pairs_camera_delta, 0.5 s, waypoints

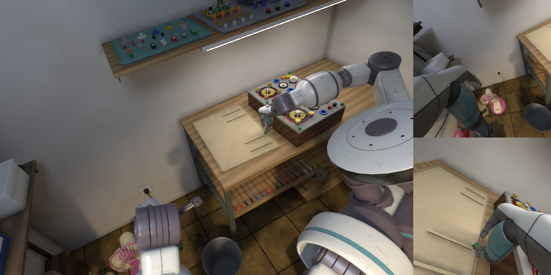R 321 -58 1270, 16 71 69, -29 -64 72, 11, tips 22 36 153, 23 80 155, 9 54 93. L -128 271 696, 16 71 69, 69 43 -59, 119, tips 21 14 152, 30 -130 154, 6 -130 154. Base. Camera 944, -16 -71 -69

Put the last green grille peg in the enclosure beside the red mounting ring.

R: position x=+3 y=+13 z=+14 grip=-5 thumb thumb_x=-1 thumb_y=+1 thumb_z=+0 index index_x=+0 index_y=-2 index_z=+0 middle middle_x=+0 middle_y=+1 middle_z=+0 | L: position x=+0 y=+0 z=+0 | base forward=+0 left=+0 turn_left=+0.0
